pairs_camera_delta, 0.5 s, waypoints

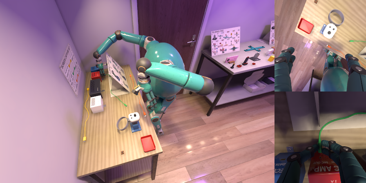R -376 -193 1375, 10 72 69, 25 65 -71, 5, tips 0 -12 146, 12 10 146, -12 10 146. L 45 48 730, 7 72 69, -65 -49 57, 126, tips 0 75 145, 12 -74 147, -12 -74 147. Base. Camera 837, -7 -72 -69

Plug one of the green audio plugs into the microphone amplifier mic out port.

R: position x=-11 y=+2 z=-1 grip=-5 thumb thumb_x=+0 thumb_y=+13 thumb_z=-5 index index_x=+0 index_y=-11 index_z=-5 middle middle_x=+0 middle_y=-8 middle_z=-3 | L: position x=+0 y=+0 z=+0 | base forward=+0 left=+0 turn_left=+0.0
